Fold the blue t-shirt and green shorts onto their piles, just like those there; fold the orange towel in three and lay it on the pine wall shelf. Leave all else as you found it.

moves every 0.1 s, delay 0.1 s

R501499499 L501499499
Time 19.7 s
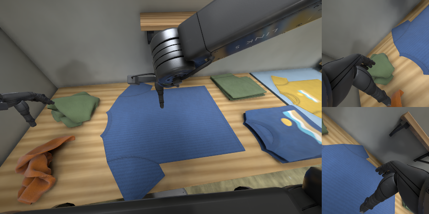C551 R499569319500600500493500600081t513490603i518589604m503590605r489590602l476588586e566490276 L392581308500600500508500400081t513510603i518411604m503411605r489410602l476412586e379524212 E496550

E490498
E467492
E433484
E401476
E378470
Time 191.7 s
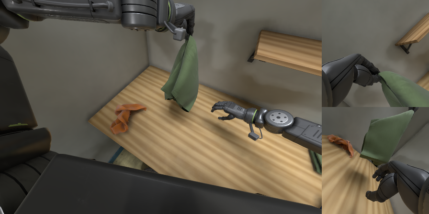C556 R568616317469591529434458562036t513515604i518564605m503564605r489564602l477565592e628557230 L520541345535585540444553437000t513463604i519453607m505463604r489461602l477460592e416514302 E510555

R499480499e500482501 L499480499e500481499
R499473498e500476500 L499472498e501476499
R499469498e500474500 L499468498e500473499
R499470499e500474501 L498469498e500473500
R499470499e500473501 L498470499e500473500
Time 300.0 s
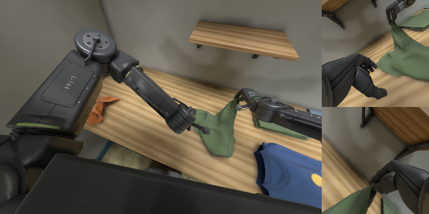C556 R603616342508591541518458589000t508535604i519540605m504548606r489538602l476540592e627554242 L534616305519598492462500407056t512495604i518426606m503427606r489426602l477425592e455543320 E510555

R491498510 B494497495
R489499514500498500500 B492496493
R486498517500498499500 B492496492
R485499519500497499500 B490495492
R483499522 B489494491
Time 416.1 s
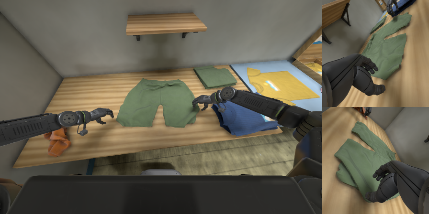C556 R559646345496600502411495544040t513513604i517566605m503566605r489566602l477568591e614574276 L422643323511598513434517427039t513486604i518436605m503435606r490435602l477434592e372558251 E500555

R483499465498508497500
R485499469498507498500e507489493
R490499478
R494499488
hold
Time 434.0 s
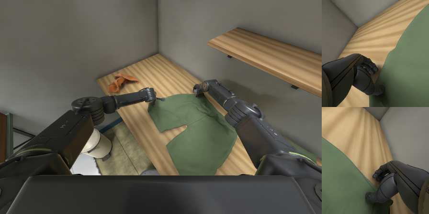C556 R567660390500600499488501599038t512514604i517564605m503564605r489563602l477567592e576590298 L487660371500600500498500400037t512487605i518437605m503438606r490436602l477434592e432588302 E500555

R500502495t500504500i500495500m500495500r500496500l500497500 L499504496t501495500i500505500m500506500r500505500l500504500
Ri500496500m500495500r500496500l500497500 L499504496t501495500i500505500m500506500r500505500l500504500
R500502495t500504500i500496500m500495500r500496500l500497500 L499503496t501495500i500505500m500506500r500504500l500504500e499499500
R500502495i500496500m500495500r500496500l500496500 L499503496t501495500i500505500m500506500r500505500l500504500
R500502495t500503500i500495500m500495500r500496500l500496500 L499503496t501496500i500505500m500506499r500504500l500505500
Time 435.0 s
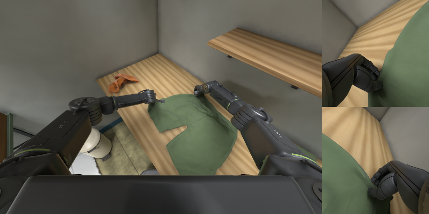C556 R567660387500600500488500599012t512524604i517549605m503548605r489551602l477555592e582591295 L487660368500600500498500400010t512476604i518452606m503455606r490451602l476449592e430588302 E500555

R500502495t500504500i500495500m500495500r500495500l500494500 L499504496t500495500i500507499m501506499r500505500l500506500
R500502495t500504501i500494500m500494500r500495500l500494500 L499504495t500495500i500506499m500506499r500505500l501506500
R501502495t500504500i500494499m500494499r500495500l500494499 L499504495t500495500i500505499m500504500r500505500l501506500
Rt501505500i500493498m500494499r500495500l500494499 Lt500495500i500505498r500505500l501505499
R501503496t501506500i500494498r500495500l500494500 L499504496t500498500i499502500m501502499r500504500
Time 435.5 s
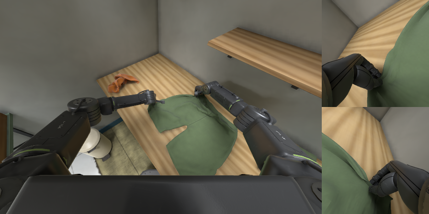C556 R567660386500600500488500599002t512529605i518544606m503543606r489544602l477545592e584591294 L487660367500600500498500400000t513471605i518457606m503459607r490458602l477458592e429588301 E500555

Rt501505498i499496498m501496498r500495500 Lt501488496i499507497m501506497
Rt502516494i499490496m501493496 Lt502479491i498513494m501509495
Rt503526488i498484493m501490494 L500504498t503473487i498517492m501511494
Rt504529486i498482492m501489494
Rt504529487
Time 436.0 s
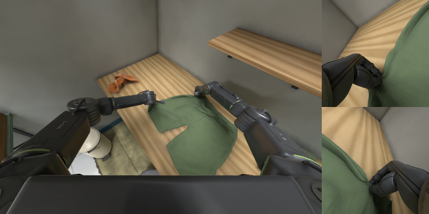C556 R567660385500600500488500599000t512530605i518543606m501541606r489538602l476540592e585591293 L487660366500600500498500400000t513468604i519457606m503460606r490461602l477460591e429588301 E500555

Lt503475488
hold
hold
Lt503475488
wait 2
R500496497501500500500 L499493498501501500500
R500489497503499500500 L499484497
R501483496504499501500 L500475496503502500500
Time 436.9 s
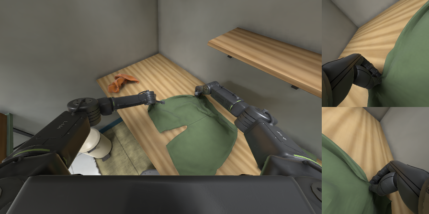C556 R567660385500600500488500599000t512531605i518543606m506542607r489538602l476540592e585591293 L487660366500600501498501400000t513468604i517456606m503461606r490461602l477460591e429588301 E500555

R501479495504499501500 L501471494503502500500
R501478493504499501500 L502471492503502500500e489487503
R502479493504499500500e517493493 L503471492503502500500e491487503
R503480493504499500500 L503472491503502500500e491487503
R503480493504499501500 L504473490503502500500
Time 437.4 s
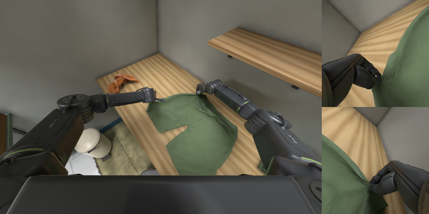C556 R568652383499600506487494599000t512531605i518544606m506542607r489538602l476540592e593590289 L488649364500600505495505400000t512468604i517456606m503461606r490461602l477460591e423583301 E500555

R503481491504499501500 L505473488503502499500
R503481490504499501500 L505474487503502499500
R504481489505499501500 L506474485503502500500
R504481488504499501500 L507475484503502500500
R505483487504499501500 L507476482502502500500
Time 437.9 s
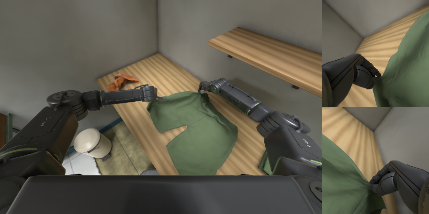C556 R570644380498599512485488598000t512531605i518544606m506542607r489538602l476540592e600587284 L490638359501600509493509401000t512468604i517456606m503461606r490461602l477460591e419579301 E500555

R505483487504499500500 L508476482502502500500
R506483486504499500500 L509476480503502500500e498491502
R506483485504499500500 L510477479503502499500e499490503
R507484484504499501500 L510478478503502499500e501485505
R507485484504499501500 L510479477503502500500e503481507
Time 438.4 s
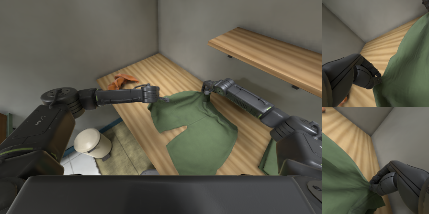C556 R572638375498598518484482597000t513531605i518544606m506542607r489538602l476540592e607585277 L494628352501599513490513401000t512468604i517456606m503461606r490461602l477460591e418576302 E500555

R507485483504499501500 L511480476503502500500e505478508
R507487483504499501500 L511482477e506478508
R505490488 L508487483e505484506
R502495493 L503493490501501500500e502491503
hold
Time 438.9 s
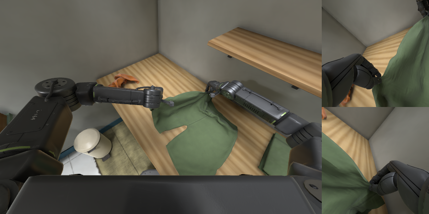C556 R575632370496597523483476596000t513531605i518544606m506543607r489538602l476540592e613582270 L498620343502598517488517402000t512468604i517456606m503461606r490461602l477460591e419568305 E500555

hold
hold
hold
hold
hold
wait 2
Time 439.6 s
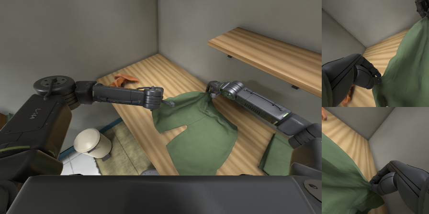C556 R575632369496597523483476596000t513531605i518544606m506543607r489538602l476540592e614582270 L498620343502598518487518402000t512468604i517456606m503461606r490461602l477460591e419567305 E500555

hold
B499499501
B493495503
B484489507
B475482511
R502497495 B467476515
B459470518
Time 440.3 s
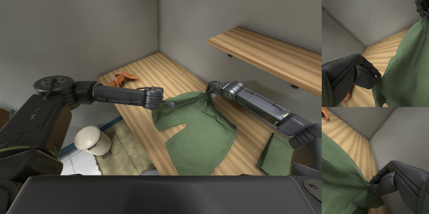C556 R576632368496597523483477596000t513531605i518544606m506543607r489538602l476540592e615581268 L499620342502598517487517402000t512468604i517456606m503461606r490461602l477460591e420567303 E500555

B453466521
B449462524
B446460525
B445460525
B446461525
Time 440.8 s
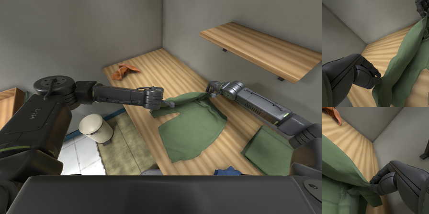C556 R576632369496597523483476596000t513531605i518544606m506543607r489538602l476540592e614581269 L499620342502598518487518402000t512468604i517456606m503461606r490461602l477460591e419567305 E500555

B448462524
B452464522
B458468519
B464474516
B472480513
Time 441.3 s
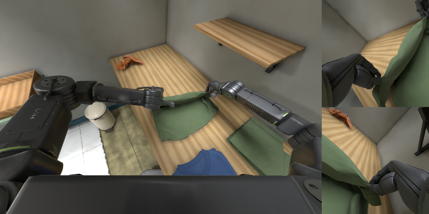C556 R575632370496597524483476596000t513531605i518544606m506543607r489538602l476540592e613582271 L498620343502598518487518402000t512468604i517456606m503461606r490461602l477460591e419567306 E500555

B480486509
B490493505
hold
hold
hold
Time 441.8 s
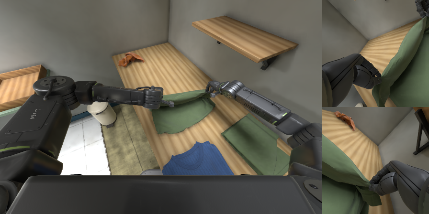C556 R575632370496597524483476596000t513531605i518544606m506543607r489538602l476540592e613582271 L498620343502598518487518402000t513468604i517456606m503461606r490461602l477460591e418567306 E500555

hold
hold
hold
hold
hold
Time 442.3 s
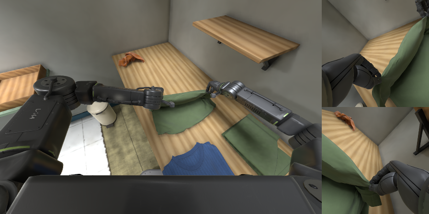C556 R575632369496597524483476596000t513531605i518544606m506543607r489538602l476540592e614581270 L498620343502598518487518402000t513468604i517456606m503461606r490461602l477460591e419567305 E500555

hold
hold
hold
hold
hold
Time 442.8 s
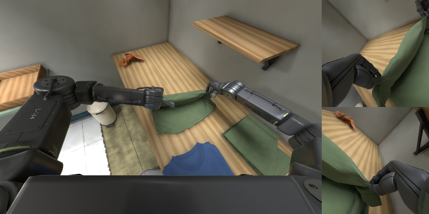C556 R575632369496597523483476596000t513531605i518544606m506543607r489538602l476540592e614581270 L498620343502598518487518402000t513468604i517456606m503461606r490461602l477460591e419567305 E500555

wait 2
R500501496501500500500 L501502494502501499500
R502502494503500500500 L503505489504503498500e499500500
R503505492504500501500 L504508484506505496500e500498500
R504506491505499501500 L505510481507506495500e498501499
R504508490505499501500 L505513479508506495500
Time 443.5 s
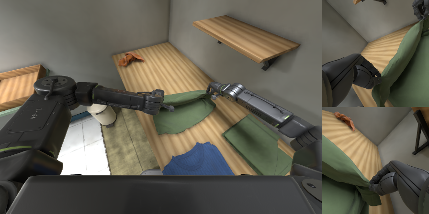C556 R576633368495596526483473595000t513531605i518544606m506543607r489538602l476540592e615582268 L500621340505597522484523404000t512468604i517456606m503461606r490461602l477460591e419567305 E500555

R505509489506499501500 L506515478509507495500
R505510489506500501500 L507517477509507494500
R506511488506499501500 L507518477510507493500
R506512488507499501500 L507520476508505494500e500529490
R506513488507498501500 L509521476507502495500e503537487
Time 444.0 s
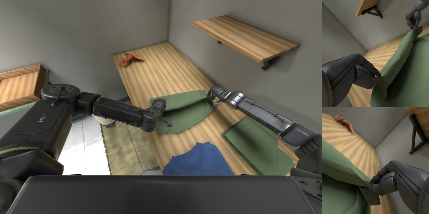C556 R579637364493594534483465592000t513531605i518544606m506543607r489538602l476540592e616584262 L503628331516593534477536410000t512468604i517456606m503461606r490461602l477460591e418574303 E500555

R506514488507498501500 L512523476504498496500e502566468
R506515488508498501500 L511525478502494497500e503593442
R506516488508497501500 L507527480500490498500e507596428
R505516489508497502500 L503527482500489499500e514579429
R504515490507497502500 L503526484500489499500e519557440
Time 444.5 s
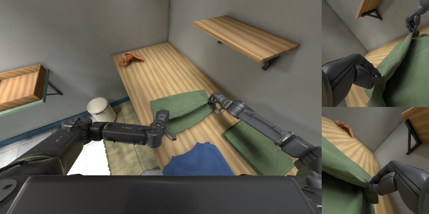C556 R582644360490589544480455587000t513531605i518544606m506543607r489538602l476540592e616589255 L508638322518591538484541410000t512467604i517456606m503461606r490461602l477460591e419602288 E500555

R504515492506498501500 L504524486500489499500e521542450
R503514493506498501500 L504522488500489499500e521531458
R503513494505498501500 L503520490500490499500e520524464
R502512494504499501500 L503517491500491499500e519519470
R502511495504499501500 L503515492500492499500e517515474
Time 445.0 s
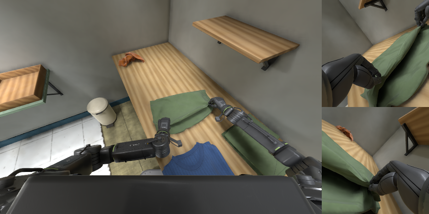C556 R583650357487585551478447582000t513531605i518544606m506543607r489538602l476540592e613597250 L510648318513591540499540409000t513467604i517456606m503462605r490461602l477460591e427620267 E500555

R501510495504499501500 L502513494500493499500e516512478
R501509496 L502511495500493499500e514510481
R501508497503499500500 L501509496500494499500e513508484
R501506498 L501507497500495499500e511506486
R500504498502499500500
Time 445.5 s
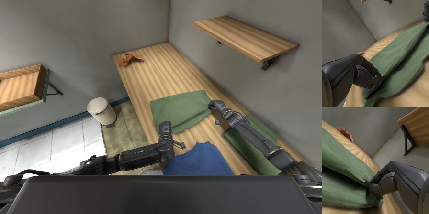C556 R584654356485583554478444580000t513531605i518544606m506543607r489538602l476540592e610602247 L511653316510591541508540409000t513467604i517456606m503462605r490461602l477460591e434625257 E500555

L500502498500498500500
hold
L499500499
hold
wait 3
R499499498 L499500497501500500500e501502495
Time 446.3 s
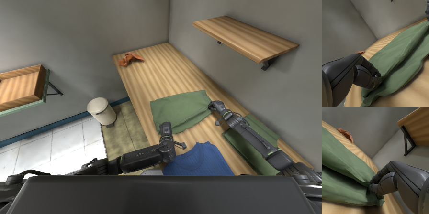C556 R584655356484582555477443579000t513531605i518544606m506543607r489538602l476540592e609603247 L511654316509591541511540409000t513467604i517456606m503462605r490461602l477460591e436627255 E500555

R500499497 L500500494e502503490
R500499495501500500500 L501500491502500499500e503504486
R501500494 L502500489e504504484
R501501494502500501500 L502501488502500499500e504504483
R501501494 L502501487502500499500e504504483
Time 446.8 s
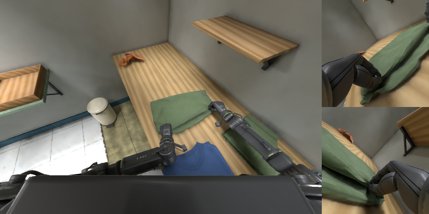C556 R584655355484581556477442578000t513531605i518544606m506543607r489538602l476540592e609604246 L512654313510590542511541410000t513467604i517456606m503462605r490461602l477460591e436628251 E500555

R501500494 L502501487502500499500e504503483
R501500493501500500500 L502501488503500500500e504503483
R500499494 L502501489e504503483
R500500495501500500500 L501501491502500500500e504502485
R500500496501500500500 Le503501490
